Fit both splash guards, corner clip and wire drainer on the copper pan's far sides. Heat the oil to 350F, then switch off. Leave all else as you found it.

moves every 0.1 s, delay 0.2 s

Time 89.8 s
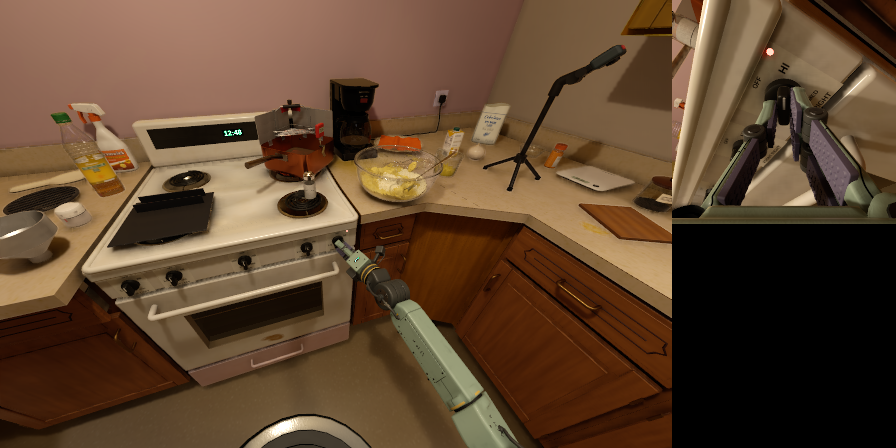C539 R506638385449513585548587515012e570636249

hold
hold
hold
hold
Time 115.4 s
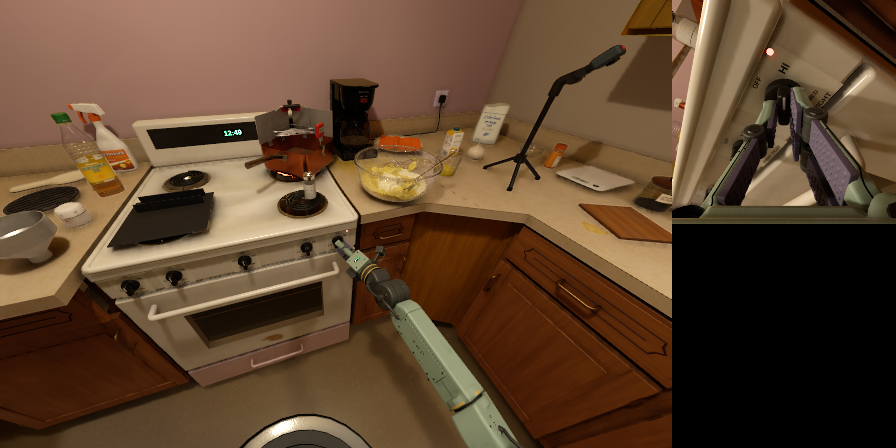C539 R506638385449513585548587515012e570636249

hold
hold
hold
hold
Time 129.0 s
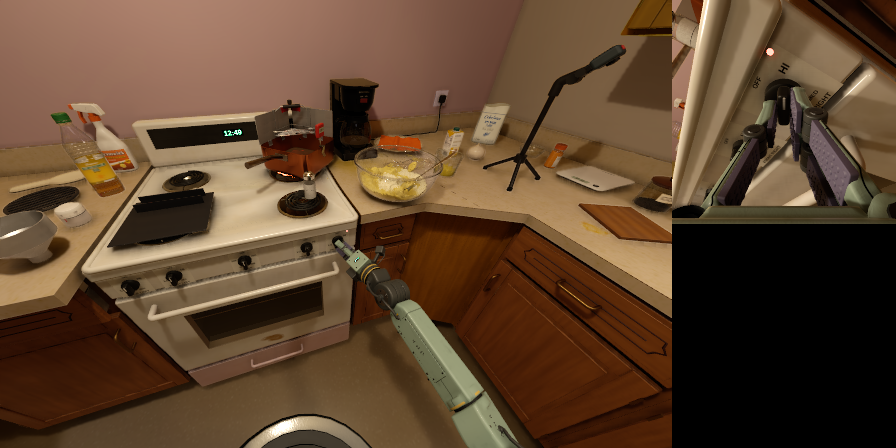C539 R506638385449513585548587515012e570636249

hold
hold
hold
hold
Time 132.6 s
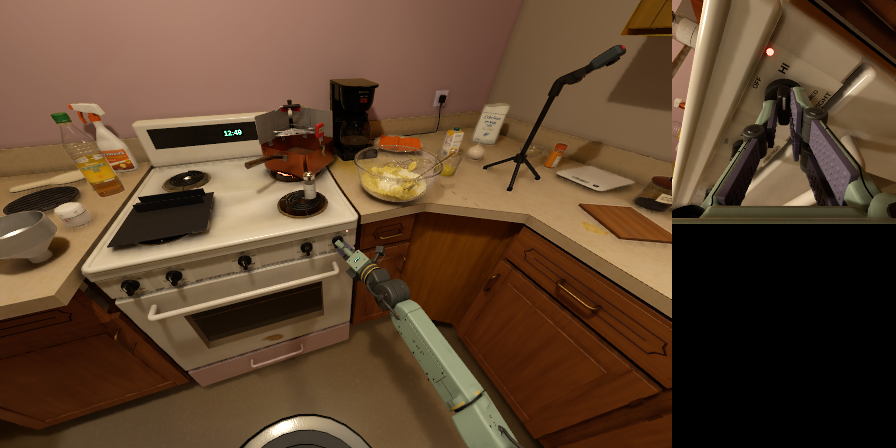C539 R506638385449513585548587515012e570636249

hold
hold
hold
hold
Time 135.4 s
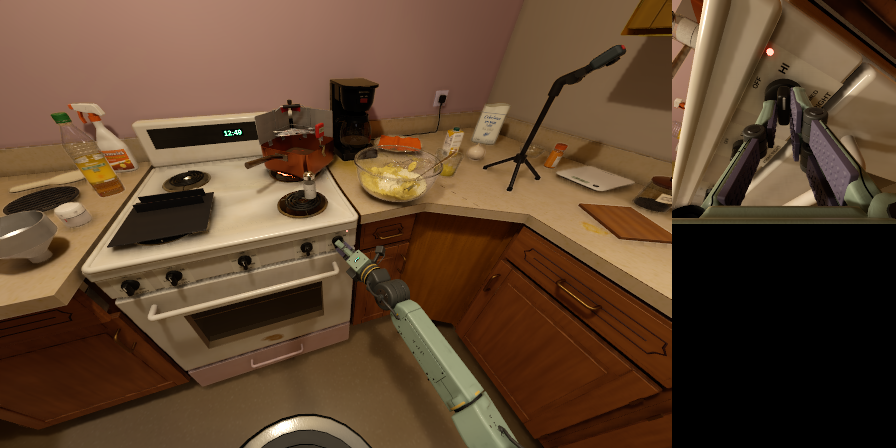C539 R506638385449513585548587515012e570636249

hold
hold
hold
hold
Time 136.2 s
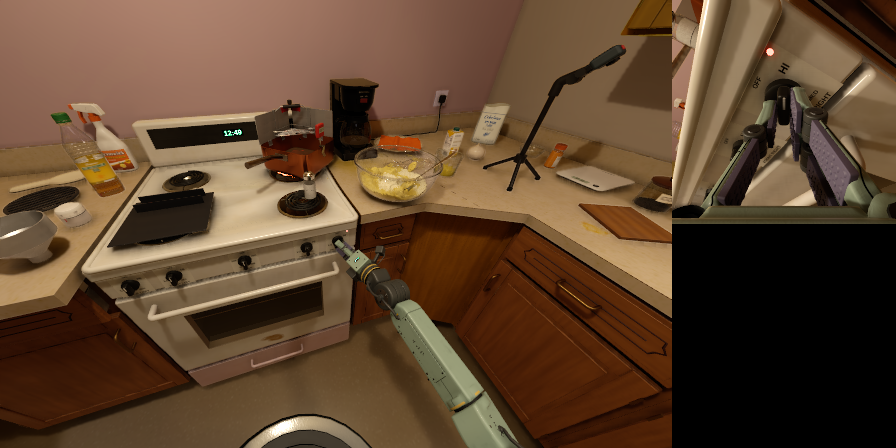C539 R506638385449513585548587515012e570636249

hold
hold
hold
hold
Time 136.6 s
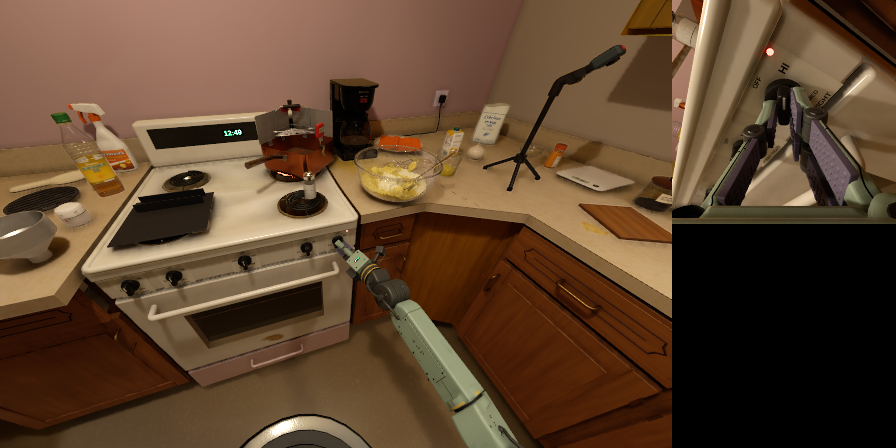C539 R506638385449513585548587515012e570636249

hold
hold
hold
hold
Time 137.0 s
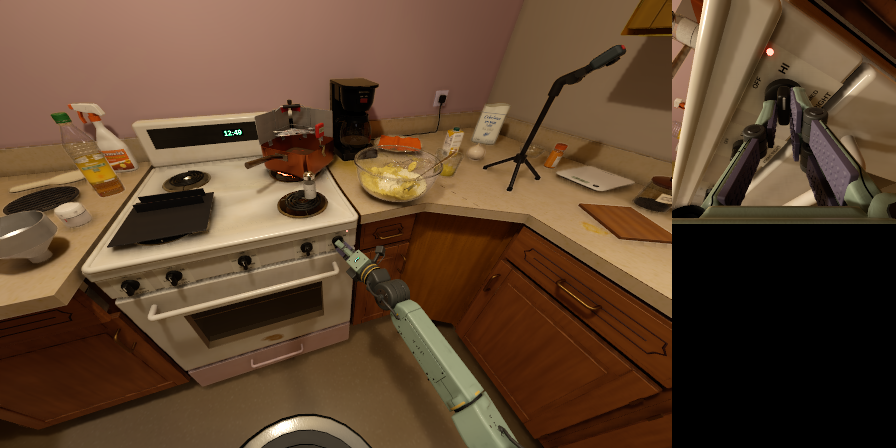C539 R506638385449513585548587515012e570636249

hold
hold
hold
hold
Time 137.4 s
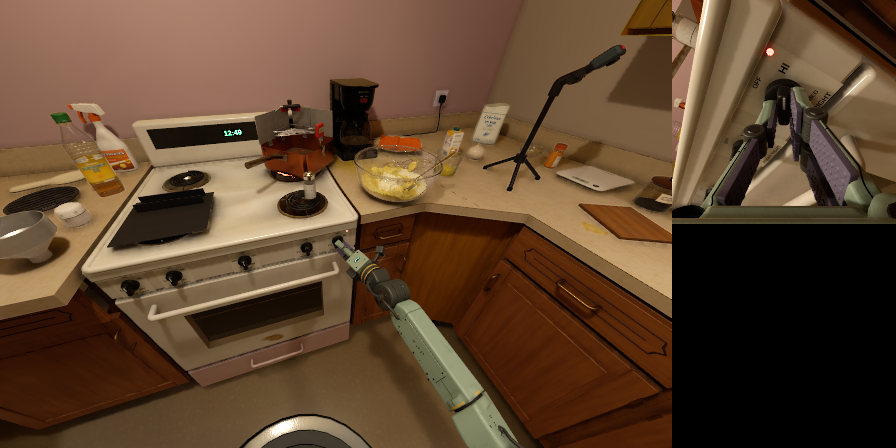C539 R506638385449513585548587515012e570636249

hold
hold
hold
hold
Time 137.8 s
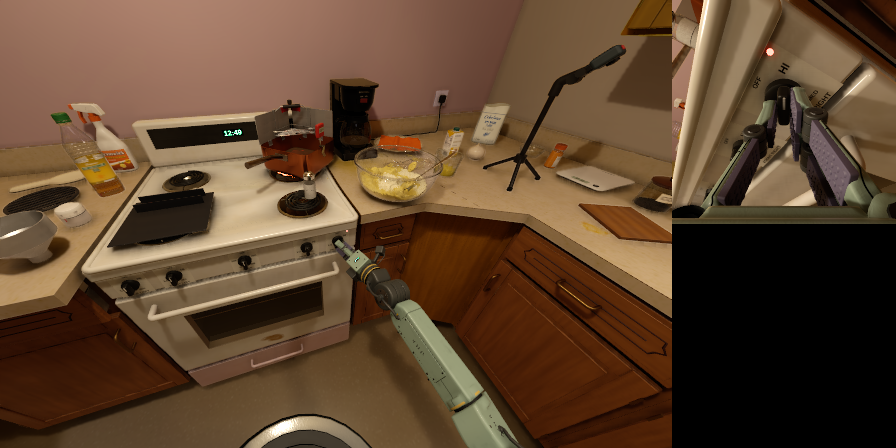C539 R506638385449513585548587515012e570636249

hold
hold
hold
hold
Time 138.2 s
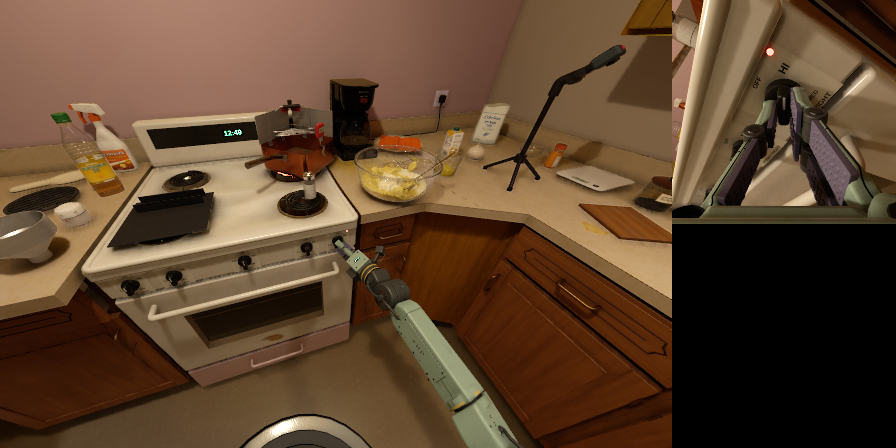C539 R506638385449513585548587515012e570636249

hold
hold
hold
hold
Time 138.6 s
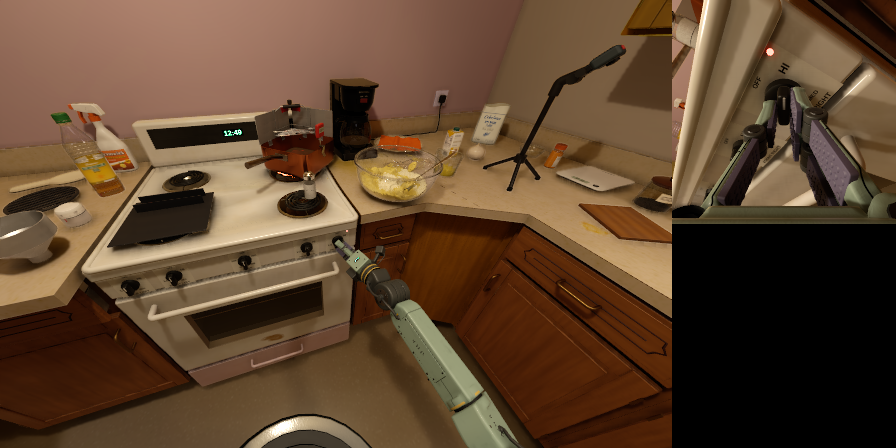C539 R506638385449513585548587515012e570636249

hold
hold
hold
hold
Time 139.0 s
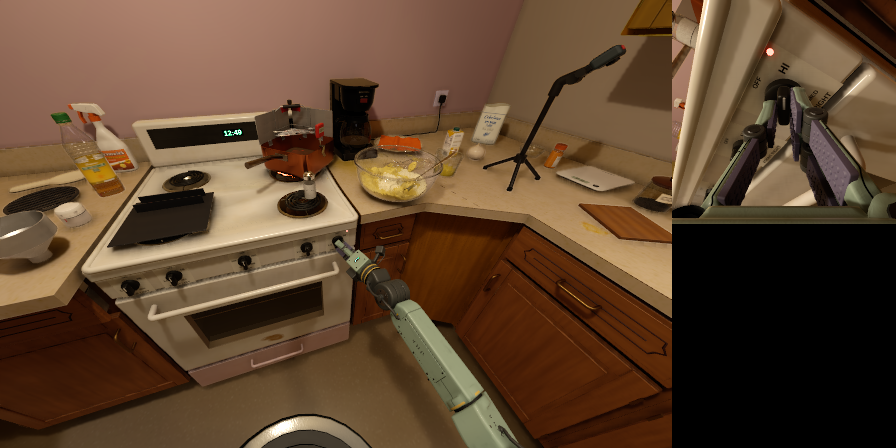C539 R506638385449513585548587515012e570636249

hold
hold
hold
hold
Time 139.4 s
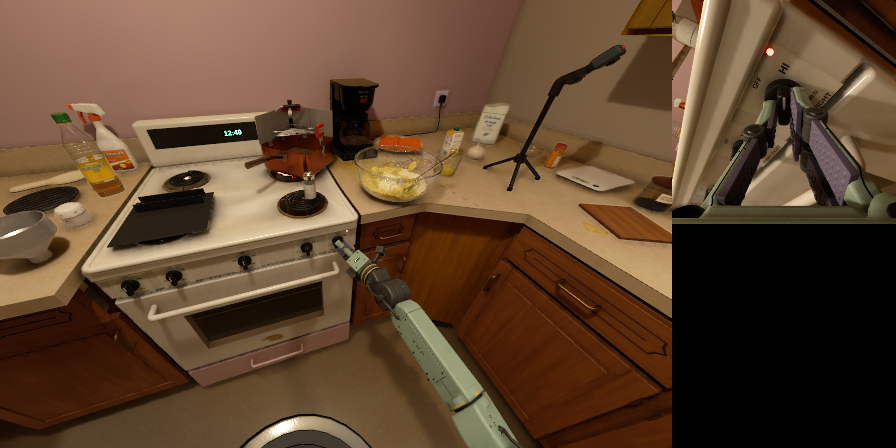C539 R506638385449513585548587515012e570636249

hold
hold
hold
hold
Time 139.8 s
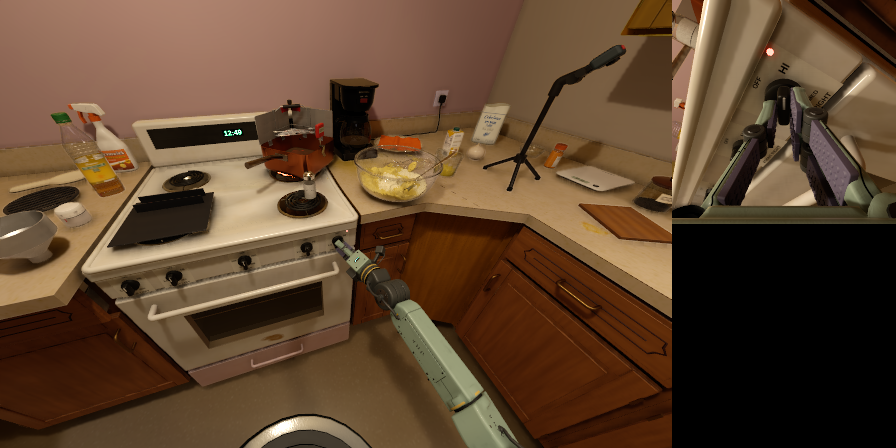C539 R506638385449513585548587515012e570636249

hold
hold
hold
hold
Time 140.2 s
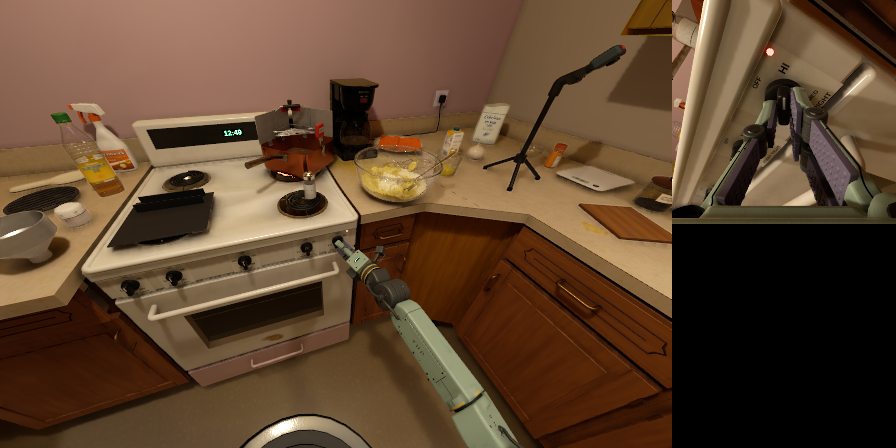C539 R506638385449513585548587515012e570636249

hold
hold
hold
hold
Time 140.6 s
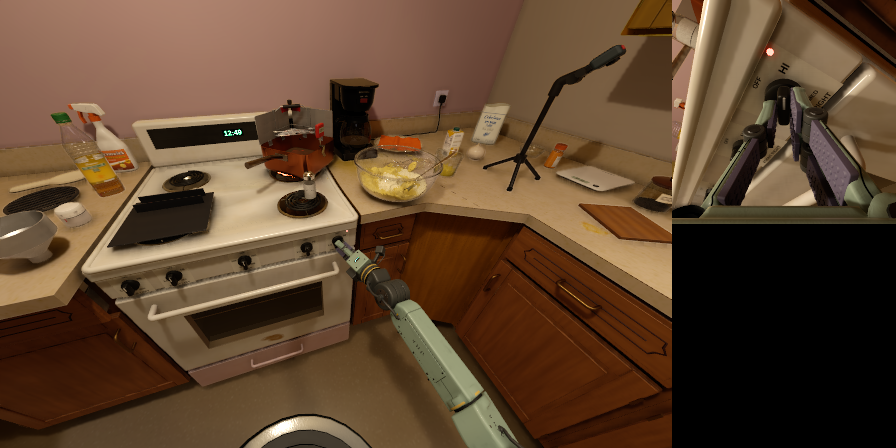C539 R506638385449513585548587515012e570636249

hold
hold
hold
hold
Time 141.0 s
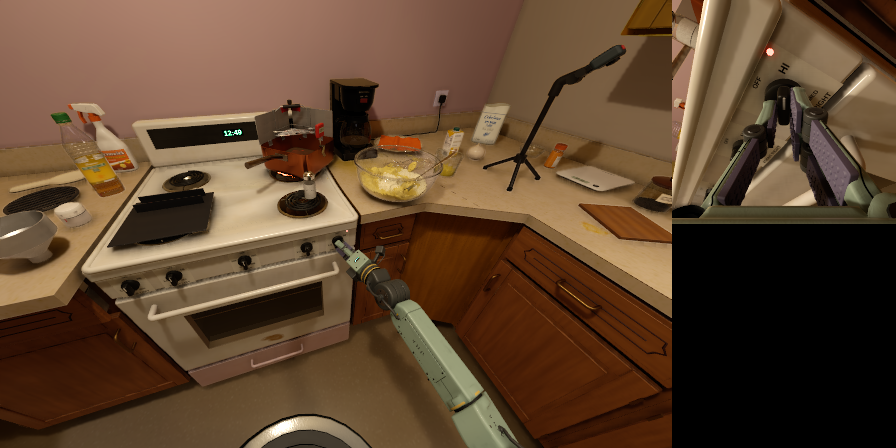C539 R506638385449513585548587515012e570636249

hold
hold
hold
hold
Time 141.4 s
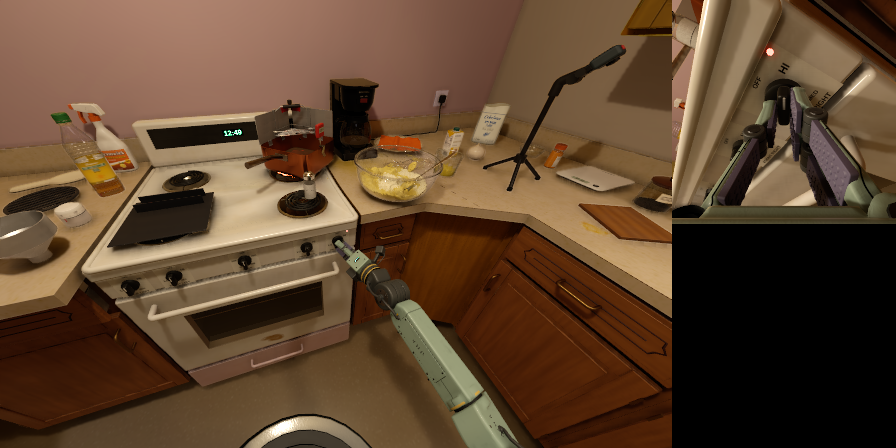C539 R506638385449513585548587515012e570636249

hold
hold
hold
hold
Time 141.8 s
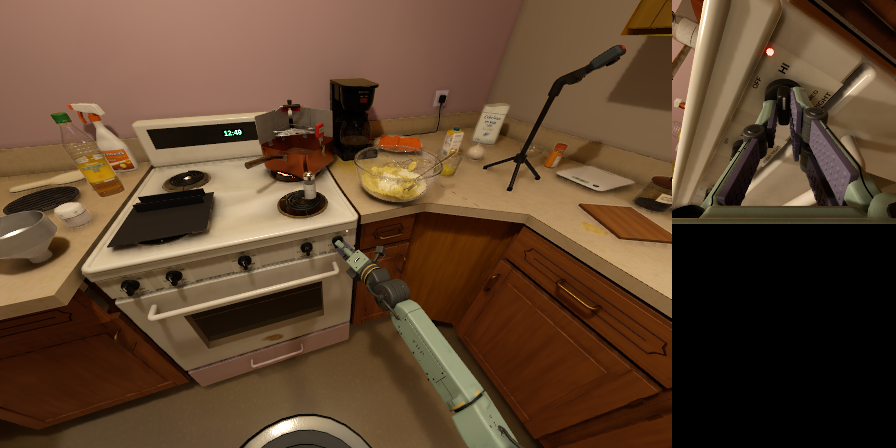C539 R506638385449513585548587515012e570636249

hold
hold
hold
hold
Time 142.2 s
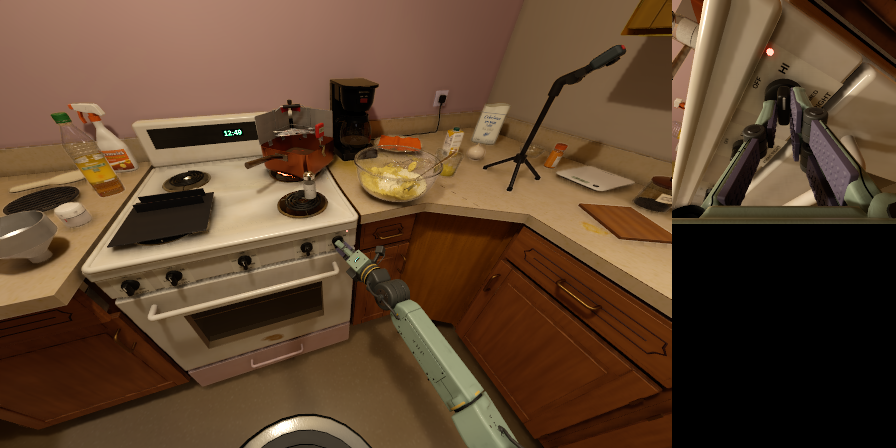C539 R506638385449513585548587515012e570636249

hold
hold
hold
hold
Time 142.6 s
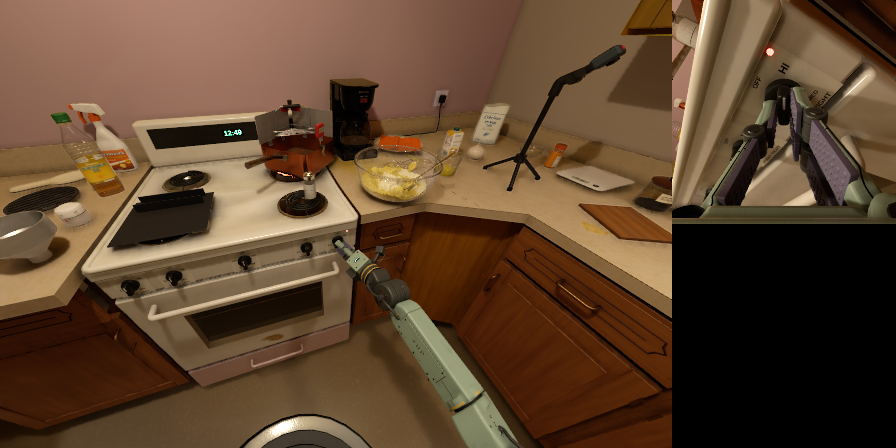C539 R506638385449513585548587515012e570636249

hold
hold
hold
hold
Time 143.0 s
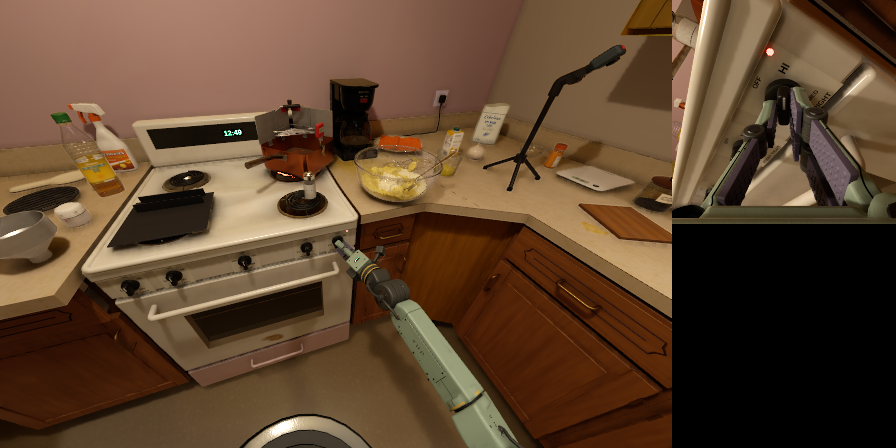C539 R506638385449513585548587515012e570636249

hold
hold
hold
hold
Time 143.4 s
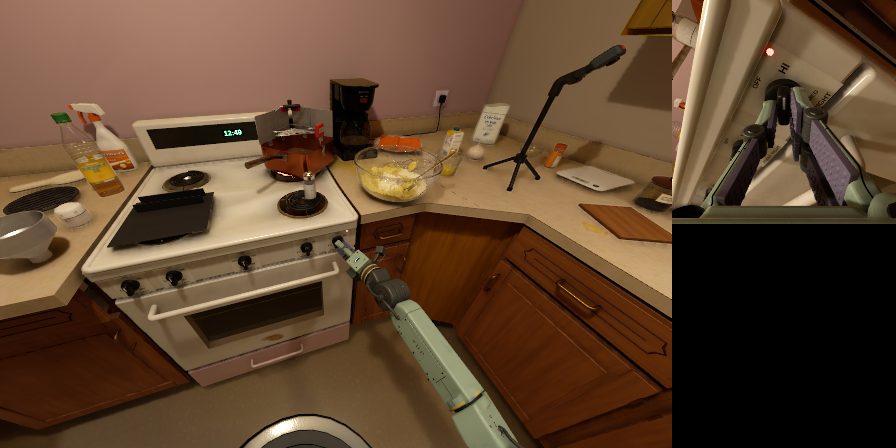C539 R506638385449513585548587515012e570636249

hold
hold
hold
hold
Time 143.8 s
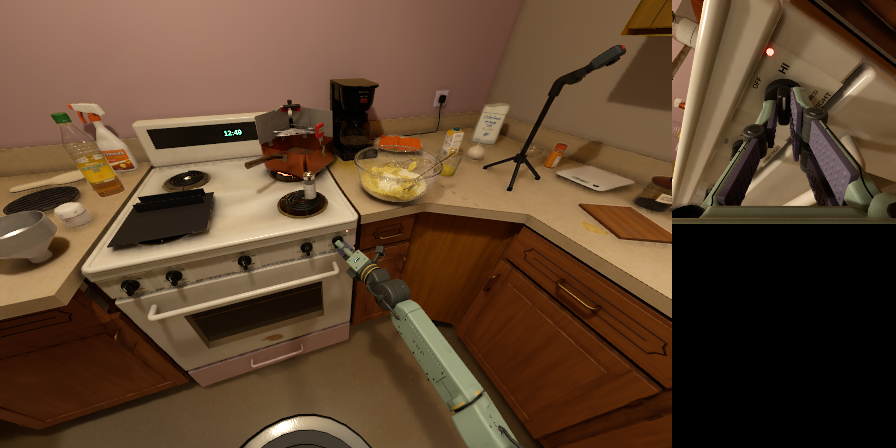C539 R506638385449513585548587515012e570636249

hold
hold
hold
hold
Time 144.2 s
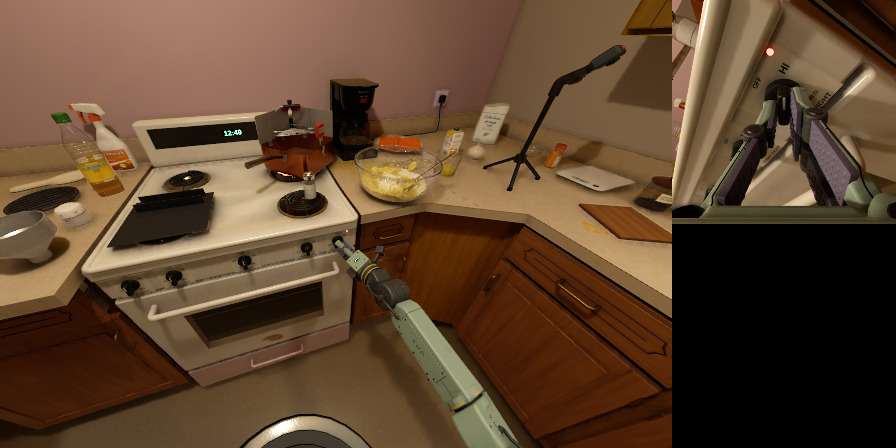C539 R506638385449513585548587515012e570636249

hold
hold
hold
hold
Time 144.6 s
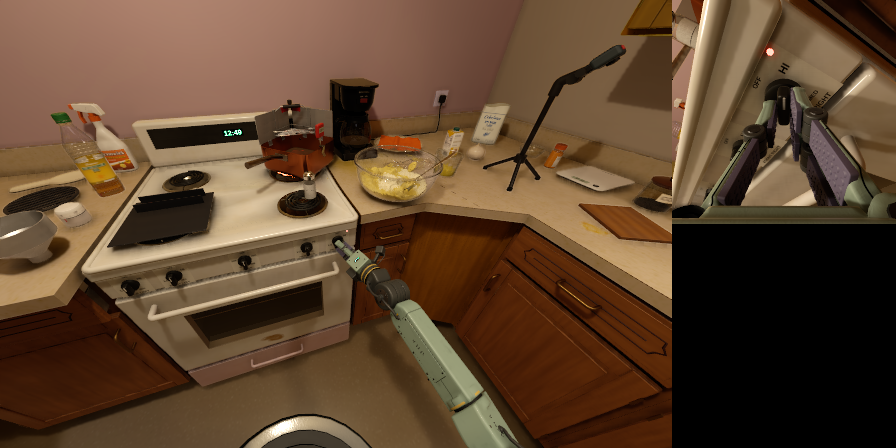C539 R506638385449513585548587515012e570636249

hold
hold
hold
hold
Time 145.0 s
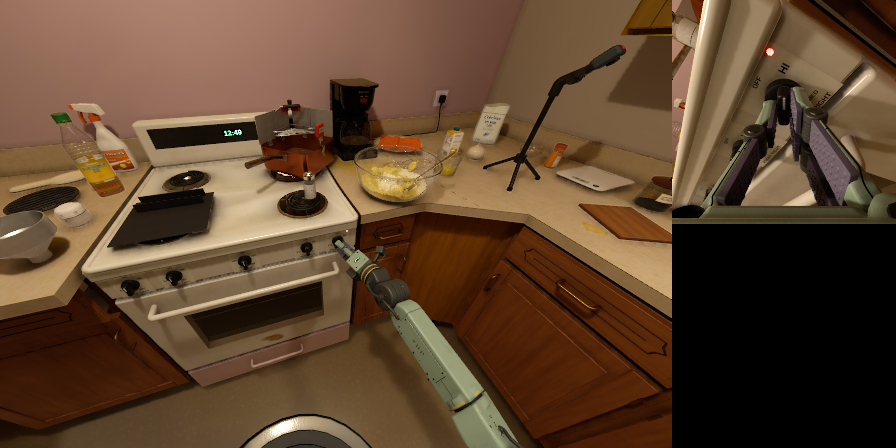C539 R506638385449513585548587515012e570636249

hold
hold
hold
hold
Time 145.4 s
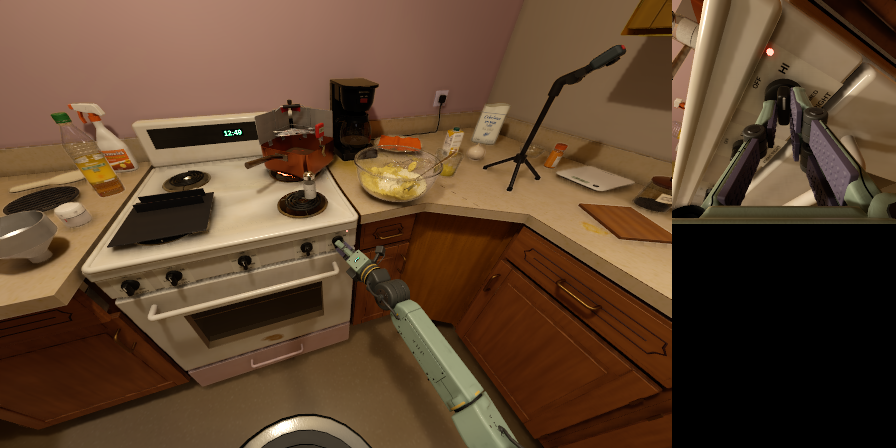C539 R506638385449513585548587515012e570636249

hold
hold
hold
hold
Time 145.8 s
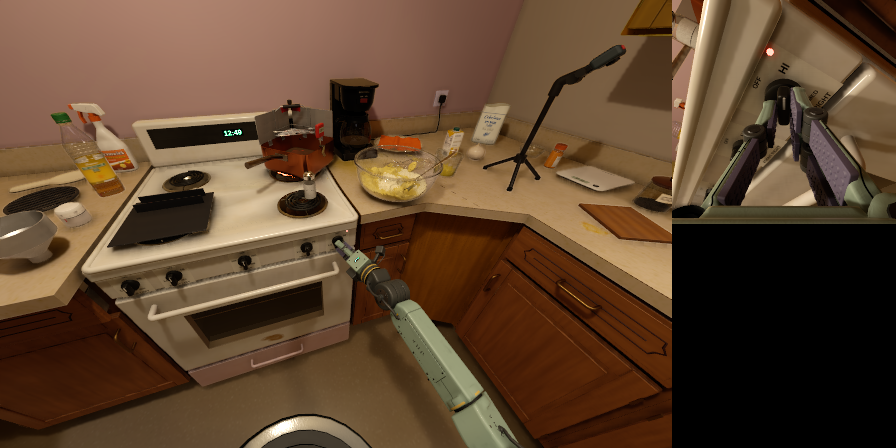C539 R506638385449513585548587515012e570636249

hold
hold
hold
hold
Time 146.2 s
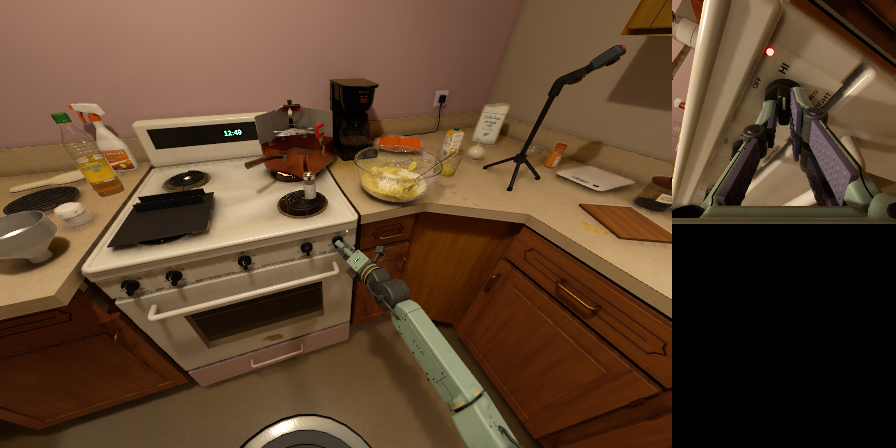C539 R506638385449513585548587515012e570636249

hold
hold
hold
hold
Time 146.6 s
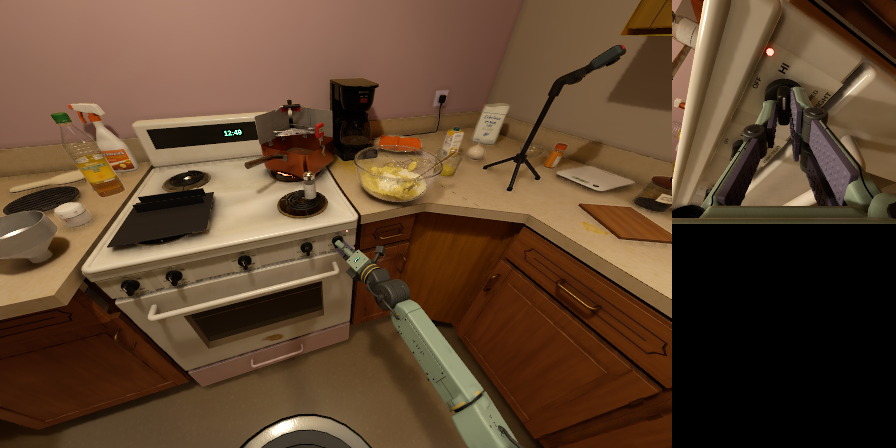C539 R506638385449513585548587515012e570636249

hold
hold
hold
hold
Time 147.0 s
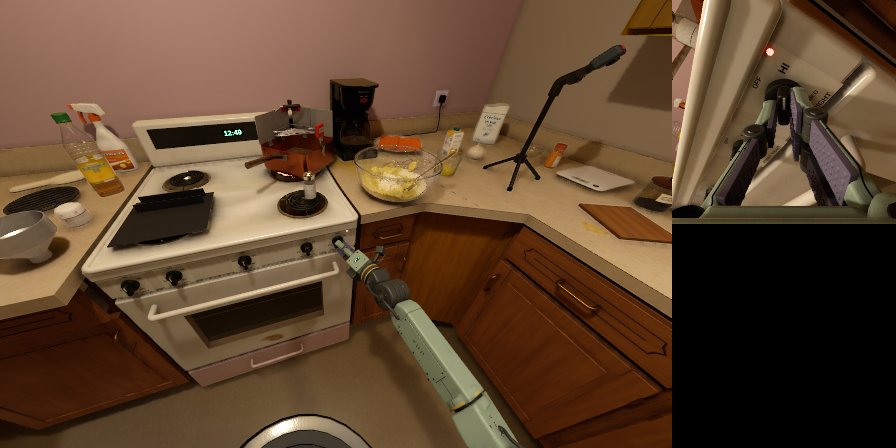C539 R506638385449513585548587515012e570636249

hold
hold
hold
hold
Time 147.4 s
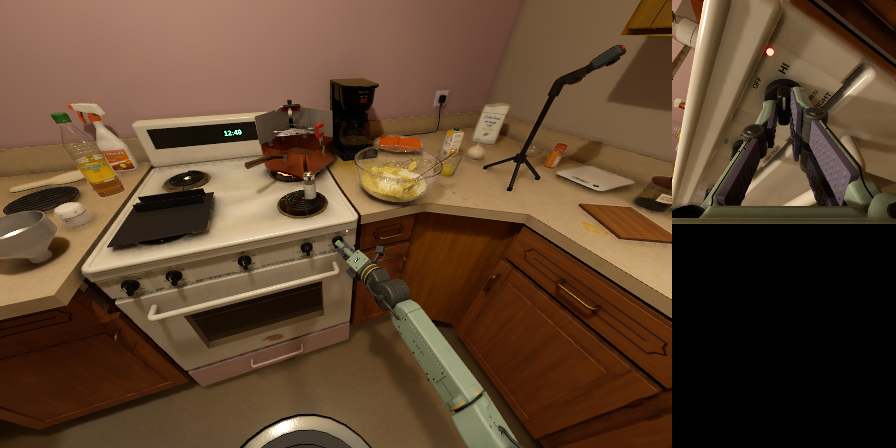C539 R506638385449513585548587515012e570636249

hold
hold
hold
hold
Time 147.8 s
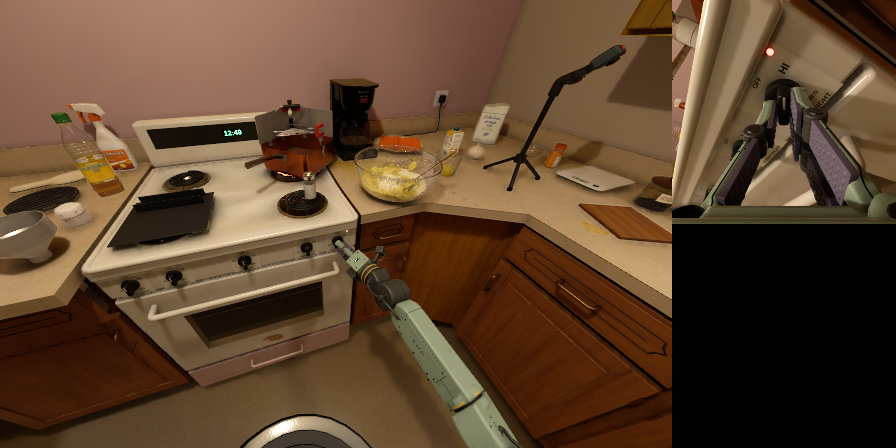C539 R506638385449513585548587515012e570636249

hold
hold
hold
hold
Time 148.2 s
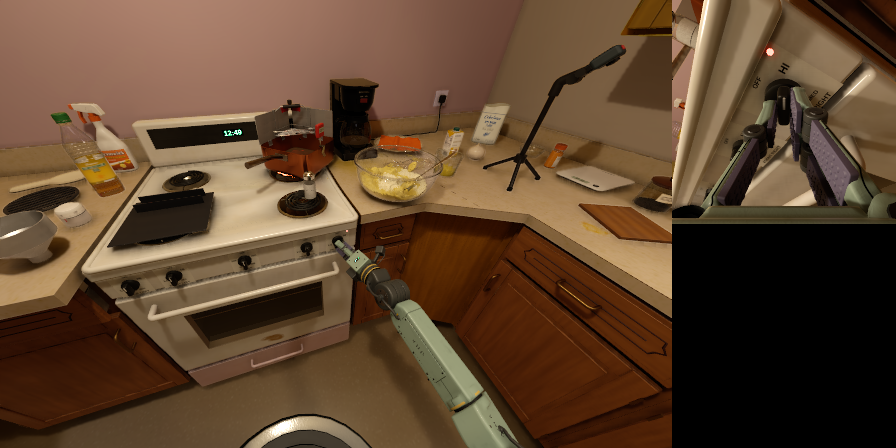C539 R506638385449513585548587515012e570636249

hold
hold
hold
hold
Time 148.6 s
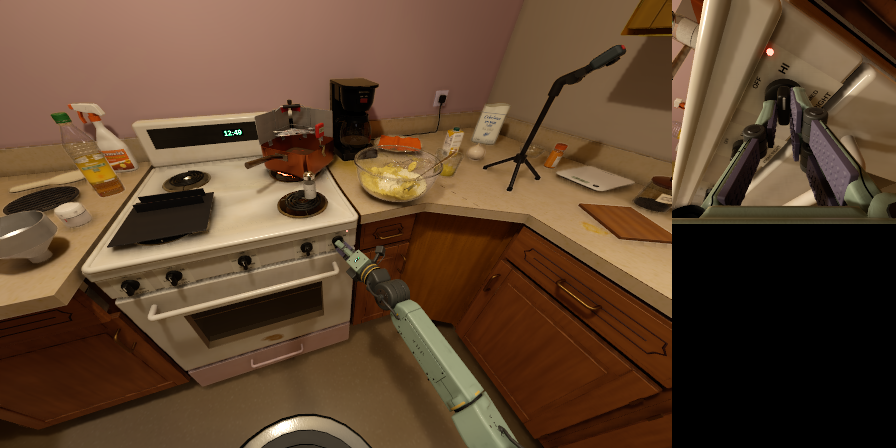C539 R506638385449513585548587515012e570636249

hold
hold
hold
hold
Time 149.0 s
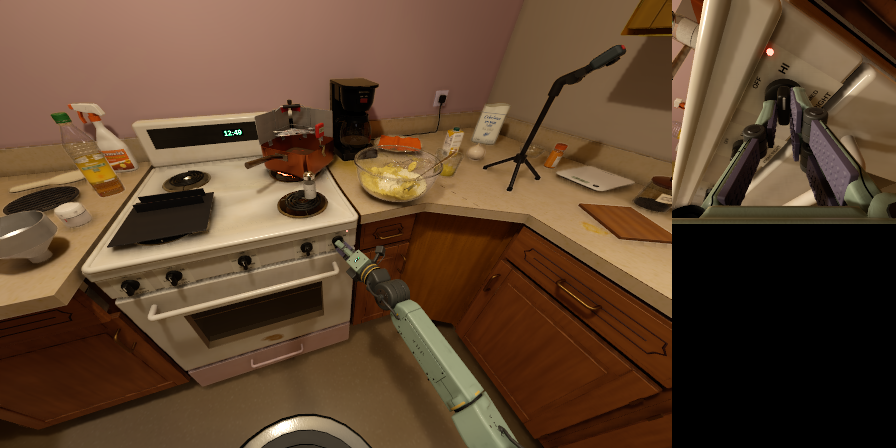C539 R506638385449513585548587515012e570636249

hold
hold
hold
hold
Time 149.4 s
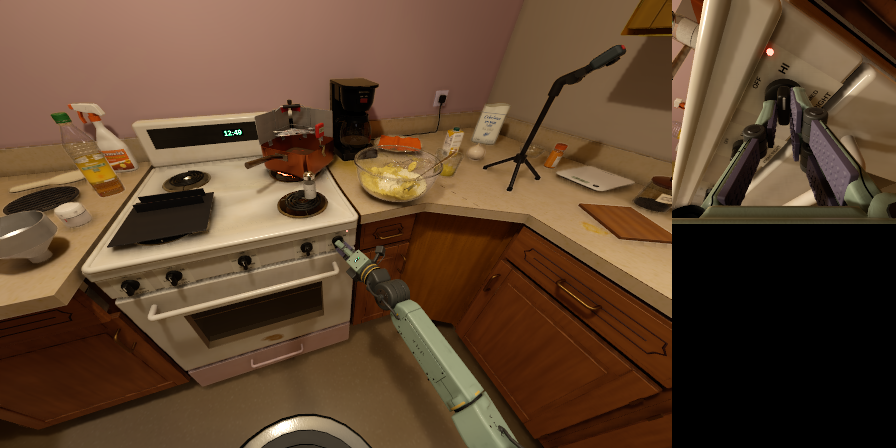C539 R506638385449513585548587515012e570636249

hold
hold
hold
hold
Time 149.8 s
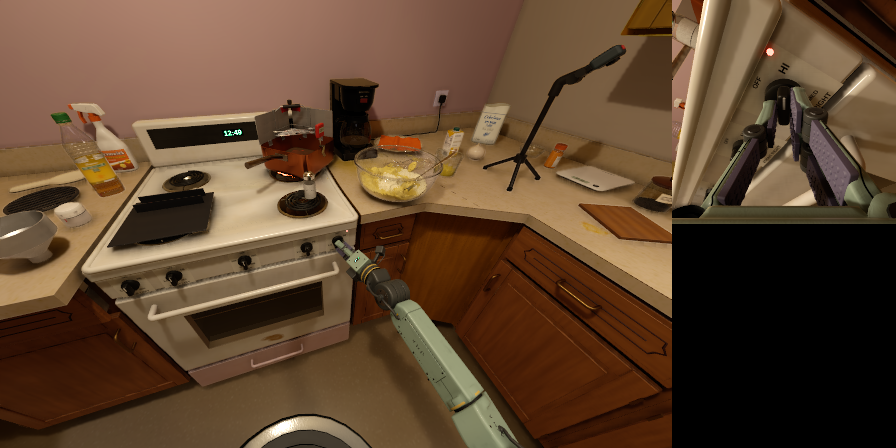C539 R506638385449513585548587515012e570636249

hold
hold
hold
hold
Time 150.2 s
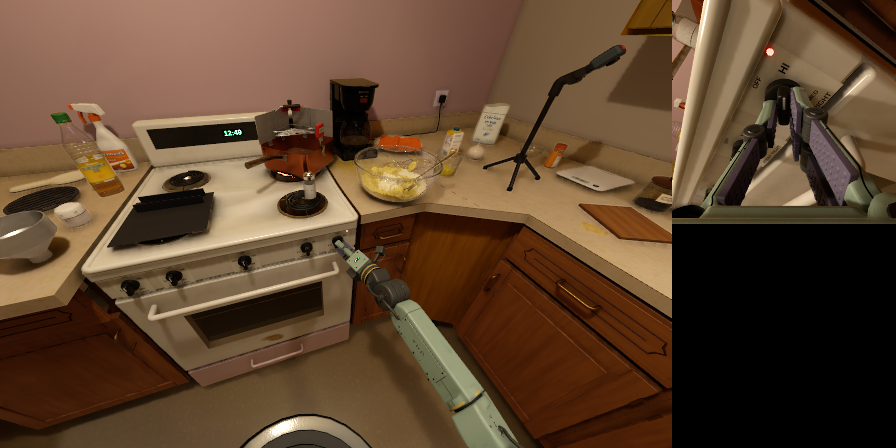C539 R506638385449513585548587515012e570636249

hold
hold
hold
hold
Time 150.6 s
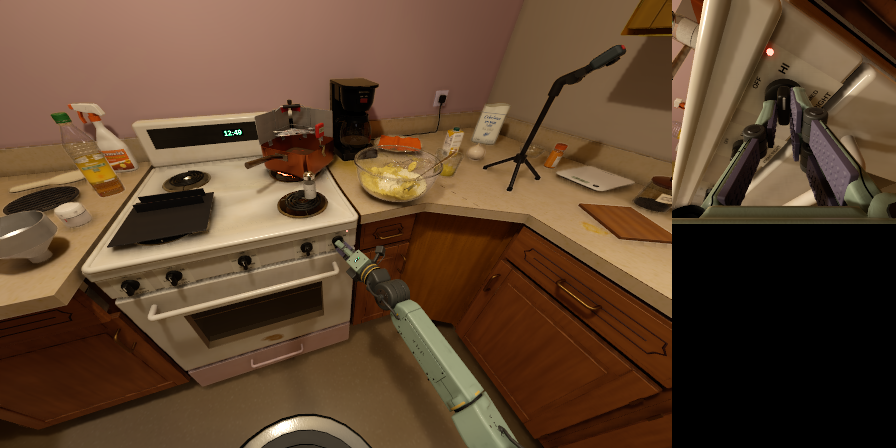C539 R506638385449513585548587515012e570636249

hold
hold
hold
hold
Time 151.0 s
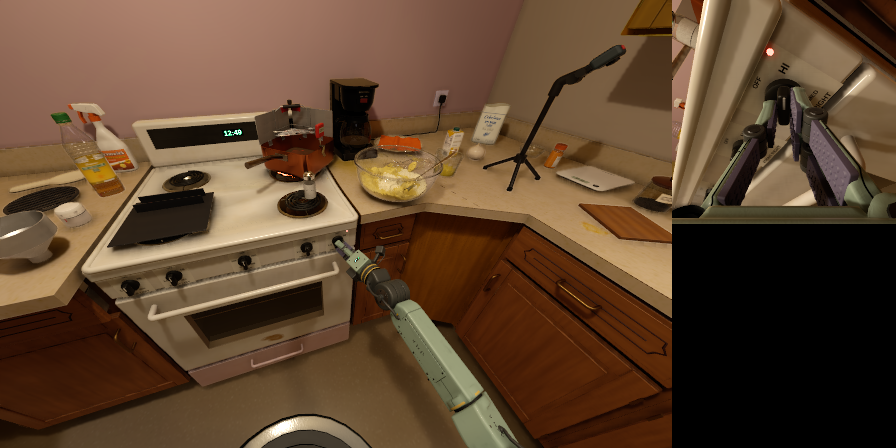C539 R506638385449513585548587515012e570636249

hold
hold
hold
hold
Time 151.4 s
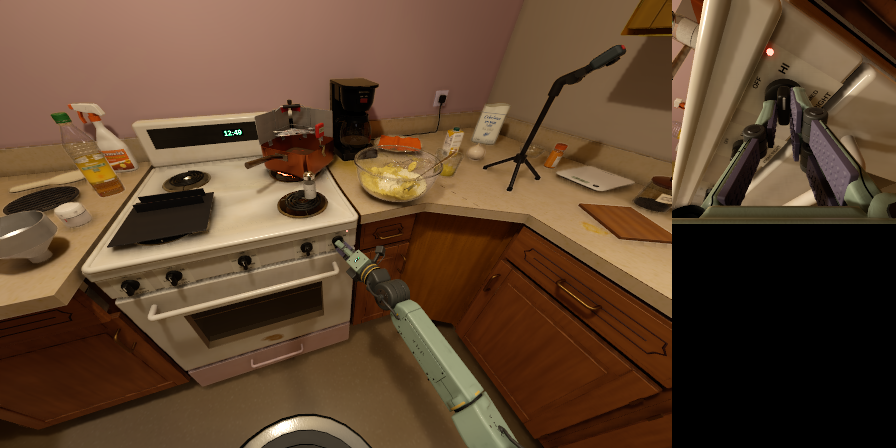C539 R506638385449513585548587515012e570636249

hold
hold
hold
hold
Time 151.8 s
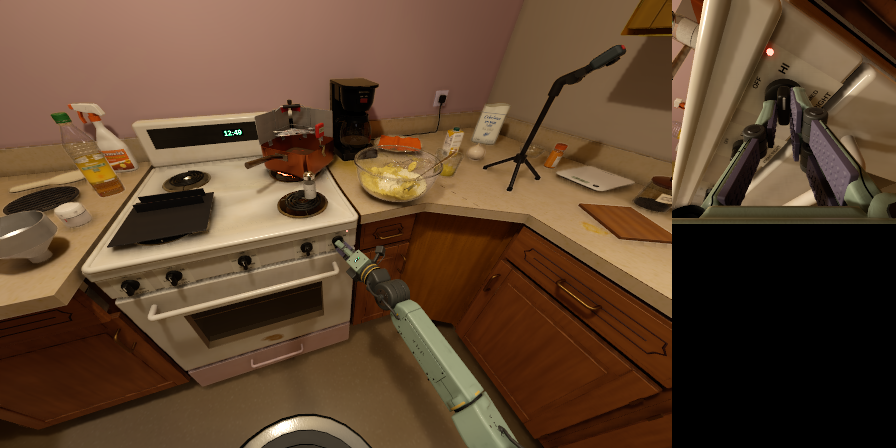C539 R506638385449513585548587515012e570636249

hold
hold
hold
hold
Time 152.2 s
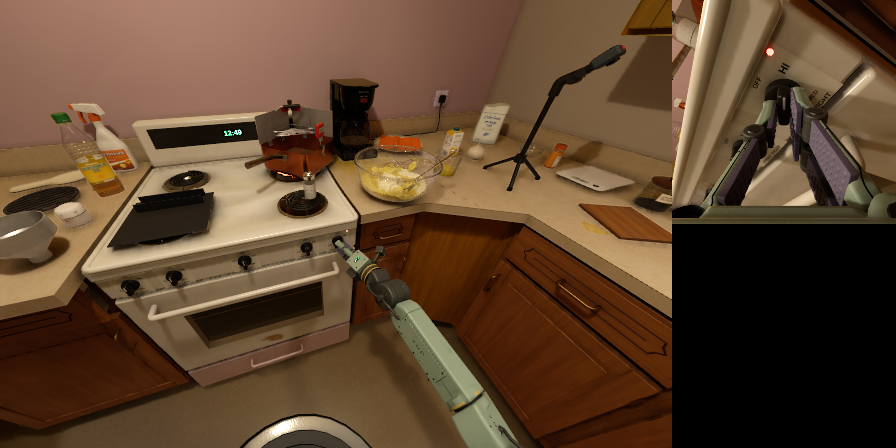C539 R506638385449513585548587515012e570636249

hold
hold
hold
hold
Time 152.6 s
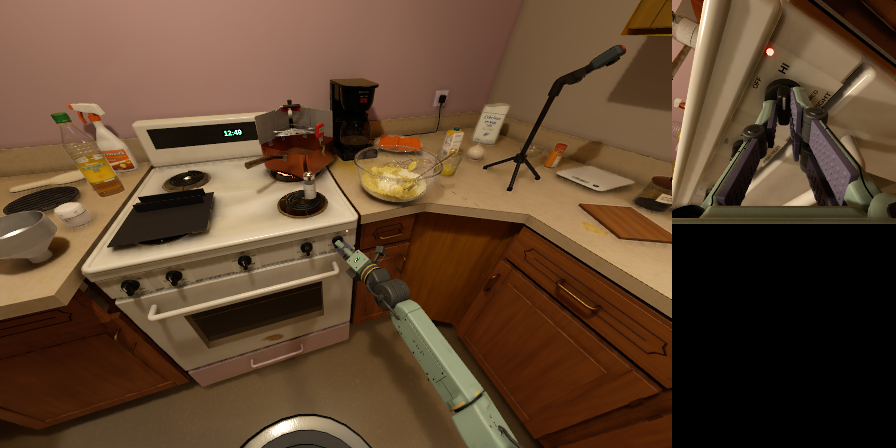C539 R506638385449513585548587515012e570636249

hold
hold
hold
hold
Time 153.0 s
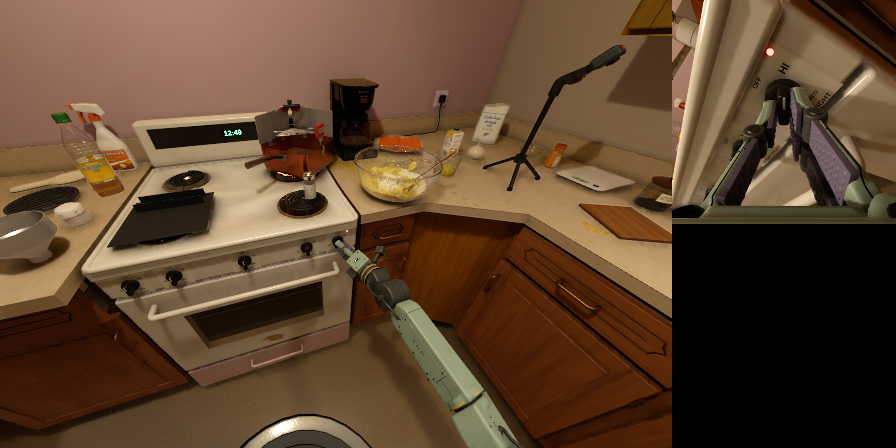C539 R506638385449513585548587515012e570636249

hold
hold
hold
hold
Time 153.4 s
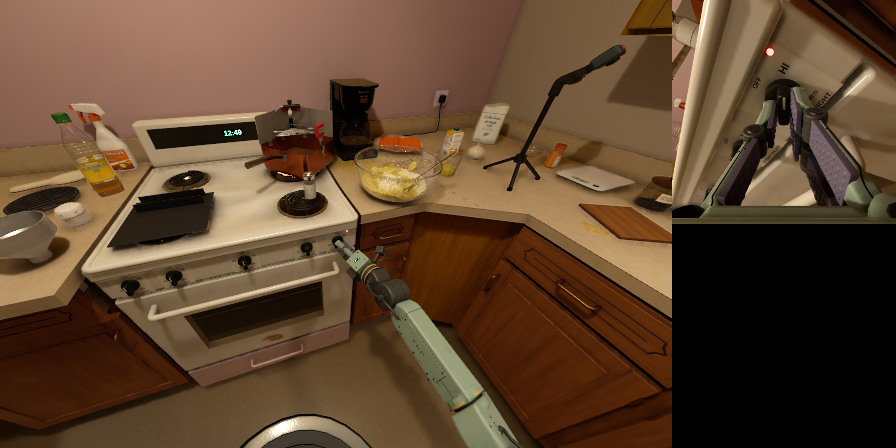C539 R506638385449513585548587515012e570636249

hold
hold
hold
hold
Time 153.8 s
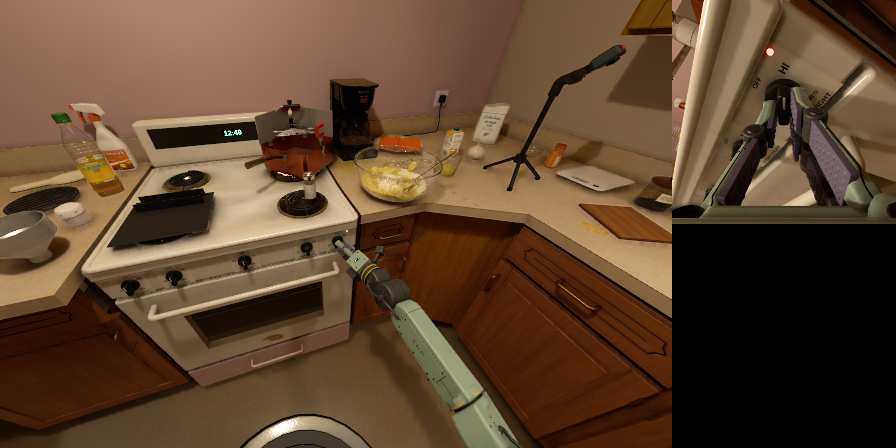C539 R506638385449513585548587515012e570636249

hold
hold
hold
hold
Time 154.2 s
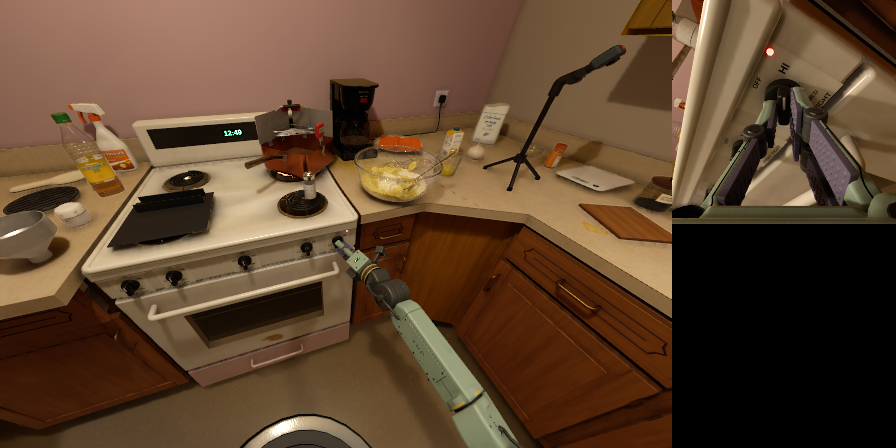C539 R506638385449513585548587515012e570636249

hold
hold
hold
hold
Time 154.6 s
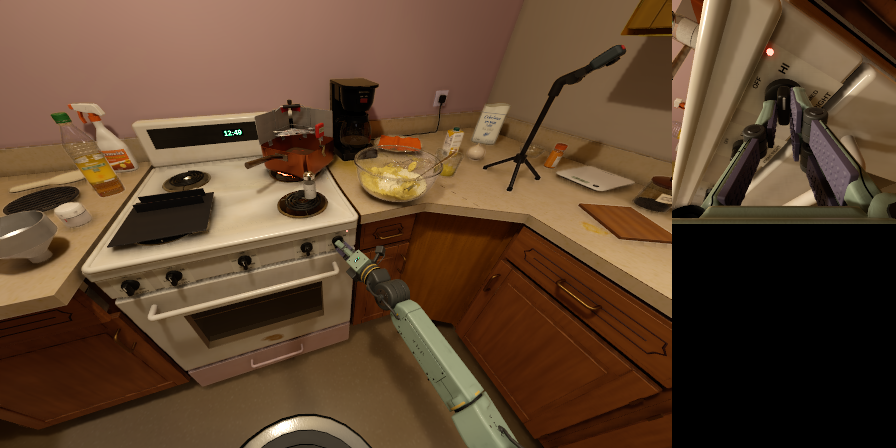C539 R506638385449513585548587515012e570636249

hold
hold
hold
hold
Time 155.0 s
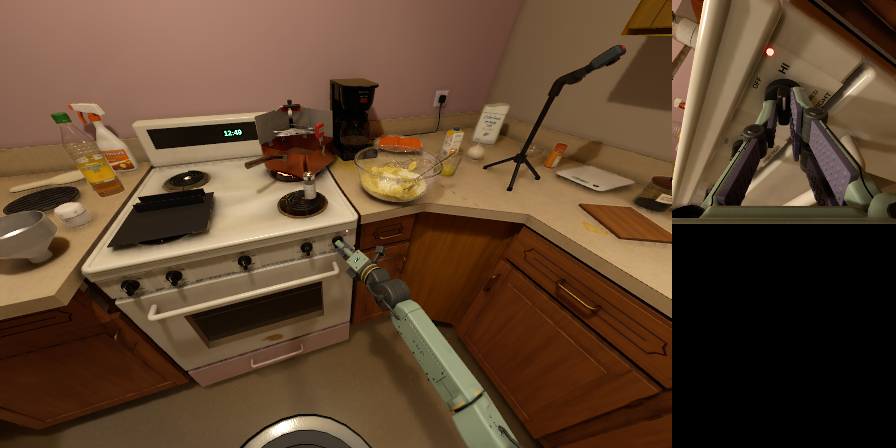C539 R506638385449513585548587515012e570636249

hold
hold
hold
hold
